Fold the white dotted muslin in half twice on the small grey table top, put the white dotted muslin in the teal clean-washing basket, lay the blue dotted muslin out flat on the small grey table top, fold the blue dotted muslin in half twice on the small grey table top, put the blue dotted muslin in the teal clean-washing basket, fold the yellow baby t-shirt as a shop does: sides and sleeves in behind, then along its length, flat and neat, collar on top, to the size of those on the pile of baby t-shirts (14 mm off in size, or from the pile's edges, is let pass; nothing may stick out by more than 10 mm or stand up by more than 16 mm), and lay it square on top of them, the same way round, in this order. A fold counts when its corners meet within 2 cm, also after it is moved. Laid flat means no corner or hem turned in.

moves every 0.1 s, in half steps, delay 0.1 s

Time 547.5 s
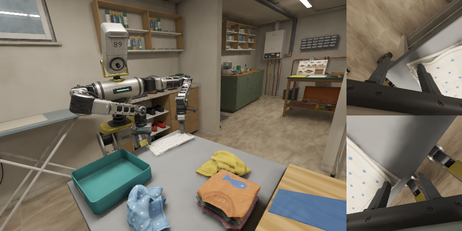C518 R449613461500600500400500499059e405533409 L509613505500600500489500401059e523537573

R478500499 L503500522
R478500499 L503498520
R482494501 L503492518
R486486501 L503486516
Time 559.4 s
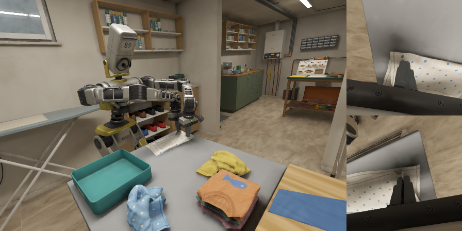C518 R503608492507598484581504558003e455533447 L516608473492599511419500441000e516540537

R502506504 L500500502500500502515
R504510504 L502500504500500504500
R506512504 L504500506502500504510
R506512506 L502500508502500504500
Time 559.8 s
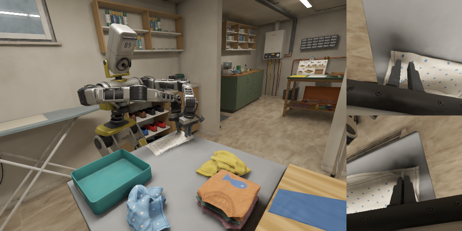C518 R504610493507598484581504558003e456534449 L516608473490599512419499441025e516540537

R504512508 L502500506500500504505
R504510506 L502500506500500504500
R504508504500500500510 L502502504500500502505
R502504502500500500508
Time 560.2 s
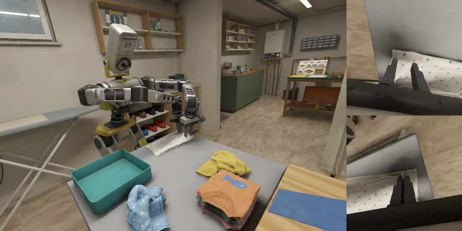C518 R505612494507598484581504558003e456536451 L516608475487598512419497441035e517541538

R500500502500498500527 L500502502500500500509
R500498500 L500502504
R502496500500498500540 L500502504500500500509
R502496500500498500530 L500504504
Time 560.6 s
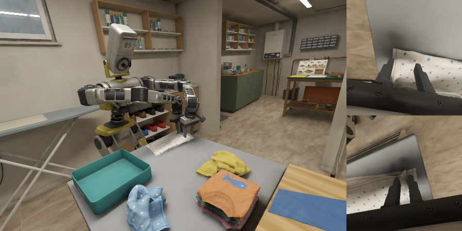C518 R505612494507598484581504559042e456536451 L516608475487598512419497441053e517541539

R502496500500496500516 L500504504500500500505
L502502504
L502502504
R500504500 L500508502
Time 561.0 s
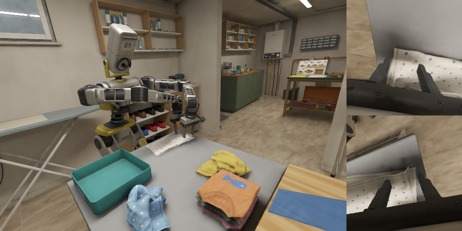C518 R505611494508598484579504561058e456536451 L517609476487598512419497441058e517541540

R500508500e500500502 L500516500
R500512502e500498506 L500518500
R500510502 L500516500
R500512500 L500516500
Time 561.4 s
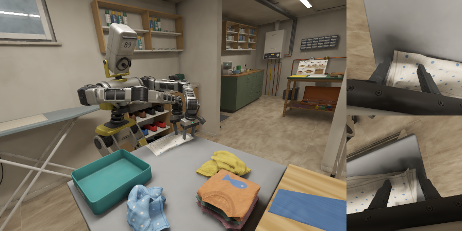C518 R505613494508598484579504561058e456536452 L517612476487598512419497441058e517542539

R500512498502500500494 L498518500500500500495
R500506498 L498510498
R498504498500500500492 L496504496500500500491
R496504496 L496504496
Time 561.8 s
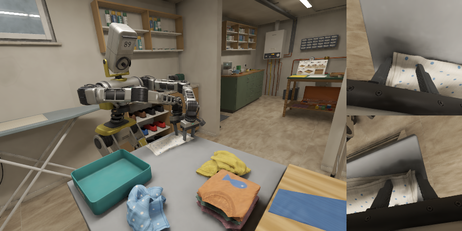C518 R505614494508598484580504561045e456536451 L516614476487598512419497441047e516543539

R496506496500500500496 L496504498500500500492
R496504496 L494504496
R496504496500500500495 L496504498502500500497
R494506494 L494504498
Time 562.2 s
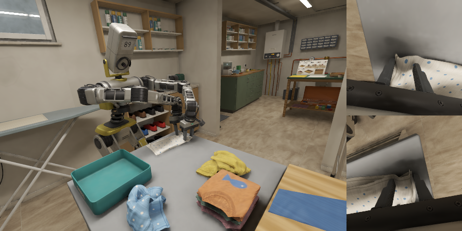C518 R504614493507598484579504561035e456536450 L515614475487598512419497441036e516543538

R496506494500500500494 L496504498500500500493
R496504494 L496504496
R496506496500500498496 L496504498500500500496
R494506494 L494504496
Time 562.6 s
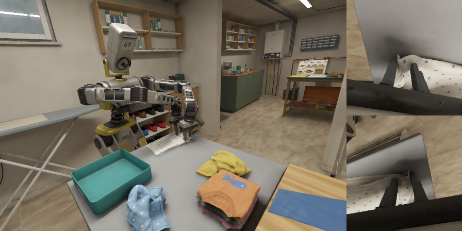C518 R503614493508598484579504561025e456536449 L514614474487599511419497441025e516544538

R496506494500500500494 L496504498502500500494
R496506494 L496504498
R496506496502500500495 L496506498500500502495
R494506494 L494506496
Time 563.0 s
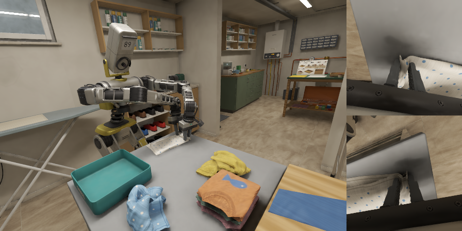C518 R502614492508598484579503561015e455536448 L513614474487598512419496441014e516544537

R494506494500500500494 L496506496500500500496
R494506494 L494504496
R494506496500500502497 L494506496502500500496
R494506496 L494506496
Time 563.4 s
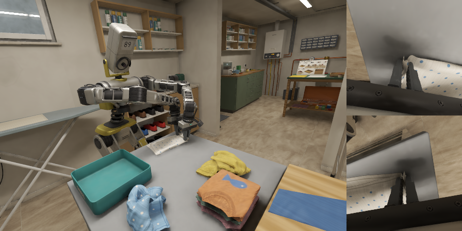C518 R501614491508598484579503561006e455535446 L513614473487598512419497441005e516544536

R494506496 L496506496
R494506496 L494506496
R494506496 L494506496
R494506496500500500490
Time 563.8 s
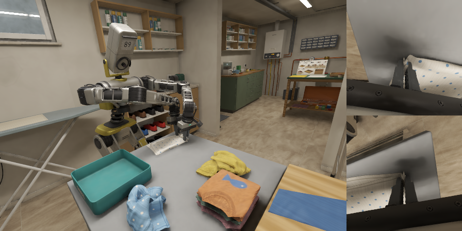C518 R500614491508598484579503561006e455535445 L512614472487598512419497441005e515544536

hold
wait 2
R498498498 L498498498
R498490498 L498490498
R496480498 L496478496
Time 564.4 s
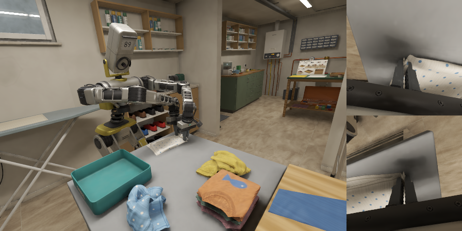C518 R500613490508598484579503561005e455534445 L511614472487598513419497441005e515544535

R494472496 L496470496
R492468494 L492468494500500498500
R490468492502500498500 L490468492
R485470489 L486470491502500498500
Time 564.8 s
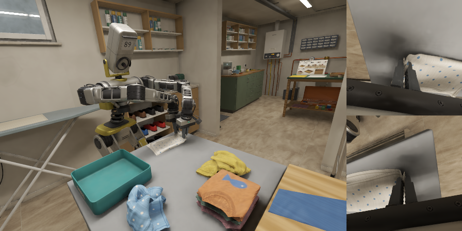C518 R499607489508598484579503561005e454530441 L510608471488598512419497441005e516540535

R481474487502500498500 L481474489502500498500
R479478487504500498500e489476472 L479478485502502498500e497482480
R479480485504500496500 L477478483504502496500
R477480483 L477480483504500496500
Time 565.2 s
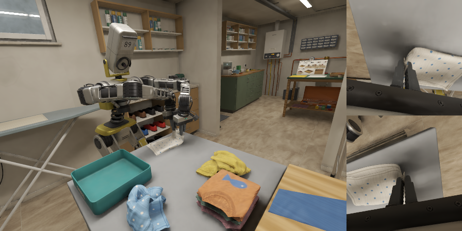C518 R495602487511598486579500561005e451526435 L506602469490599514419500442005e515537531

R475482485504500498500 L475482483502500496500
R475486483504500496500 L475484483502502496500
R475488483504500496500 L475486481504502496500
R473488483504500496500 L475490481504500496500
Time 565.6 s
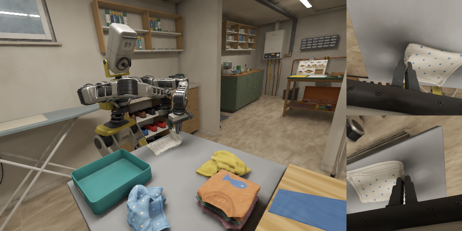C518 R489598483513598488579496561005e447523428 L501598465493598516418504442005e513535526

R473490481504500494500 L473492481504500494500
R473494481506498494500 L473492481504502494500
R473496481506498494500 L473494481506502494500
R473500481506500494500 L475500481506500494500
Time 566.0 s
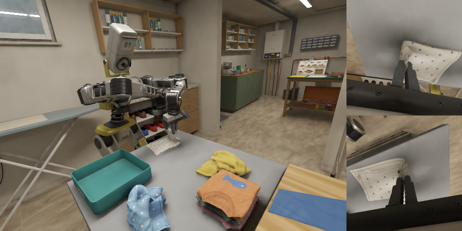C518 R483596479518598492579491561005e442521421 L495596461497598519418509443005e509534520

R473502481506500494500 L473502481506502494500
R473504483506498494500 L473504481506502492500
R473506483506498492500e473496471 L473506481506502492500e476494465
R473508481506498492500 L475508481506502492500e474496465
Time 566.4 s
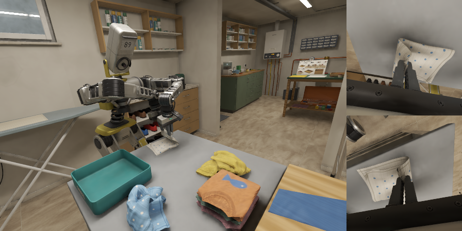C518 R478596475523597496577484561005e436521414 L489597457503597524418516444005e504533512

R473508481508500492500 L475508481506502492500e472502463
R475512483508500492500 L475510481506502492500e470500463
R477516485508498492500 L475514483506502490500e470504465
R477518485508498492500 L477516483506502490500
